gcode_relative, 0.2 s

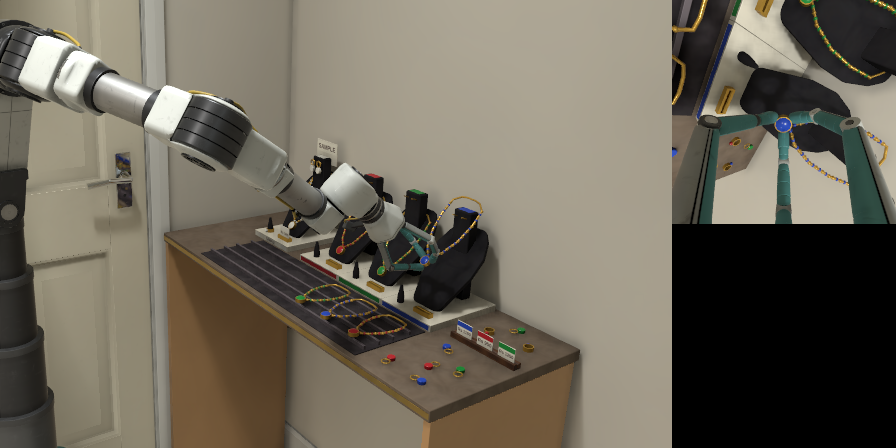R 683 -568 123, 75 -9 -66, 65 -10 75, 17, tips 0 -15 198, 12 7 198, -14 7 199. Base. Camera -541 -1544 722, 66 68 -32, 72 -69 4

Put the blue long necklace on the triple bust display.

G91 G1 X12.5 Y-0.9 Z-25.3 A-0.1 B-2.4 C0.5 S2.4
M100 (index) 0.3 -0.9 0.7
M100 (middle) 0.7 -0.5 -1.0
